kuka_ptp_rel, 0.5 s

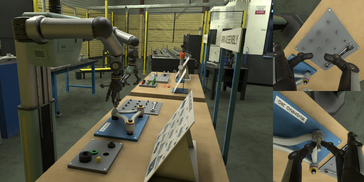R joints 95 -5 -112 100 -65 1 59, 378 91 103, -2 2 -100, -71 70 3, 11, tips 0 -15 145, 23 85 143, 0 14 147, -23 85 143. L joints 108 81 -121 124 -79 -4 -5, 372 414 149, -1 0 -100, 72 70 -1, 27, tips 0 23 129, 23 -101 131, 0 -21 130, -23 -102 129. Torso joints 854. Base. Camera 857 -1073 499, -28 93 -24, 96 29 3

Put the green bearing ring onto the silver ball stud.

R: GRIP(19.2)
R: SET_thumb({thumb_x 0.0, thumb_y -5.5, thumb_z 0.1})
R: SET_index({index_x 0.0, index_y 5.9, index_z -3.9})
R: SET_middle({middle_x 0.0, middle_y 5.1, middle_z 0.4})
R: SET_ring({ring_x 0.0, ring_y 5.9, ring_z -3.8})
L: GRIP(26.6)
